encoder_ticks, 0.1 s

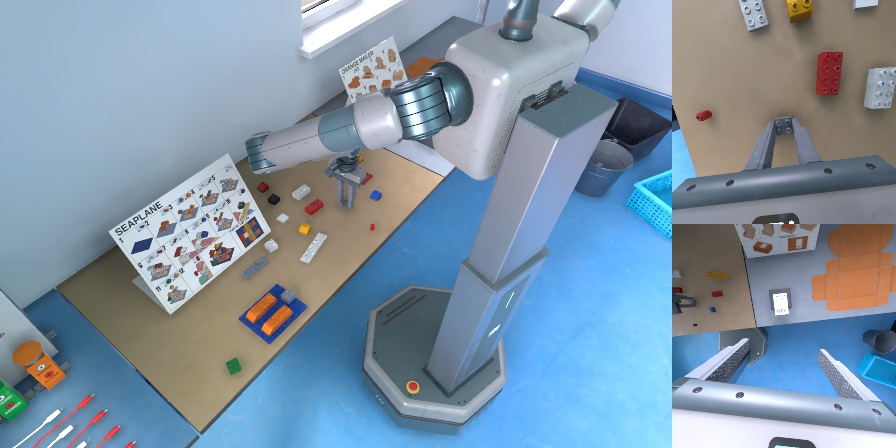R joints -4 124 8 123 121 -75 33, 414 -440 549, 0 0 -100, 0 -100 0, 128. L joints 56 32 -105 105 -130 68 14, 436 132 19, 0 0 -100, 95 32 0, 31. Torso joints 886. Base. Camera -468 846 1168, 54 -40 -74, -59 -80 0
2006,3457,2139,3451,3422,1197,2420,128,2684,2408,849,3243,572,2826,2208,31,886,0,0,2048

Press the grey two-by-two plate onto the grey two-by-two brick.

2008,3458,2140,3452,3423,1197,2421,128,2691,2495,832,3329,548,2823,2208,0,886,0,0,2048
